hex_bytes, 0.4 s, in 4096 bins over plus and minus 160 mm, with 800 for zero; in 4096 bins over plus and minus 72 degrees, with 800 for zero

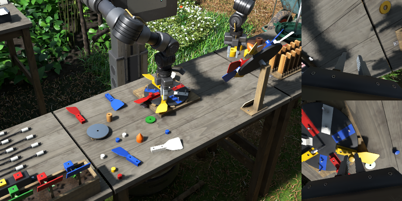R 64 1041 1456, 0 100 0, 34 0 -94, 18. L 439 974 1734, 0 100 0, 98 0 -18, 33. Base. Camera 1119, 0 59 81, 100 0 0

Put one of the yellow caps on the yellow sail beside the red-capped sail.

801807864800800800FFF800800800800800800B37800800800
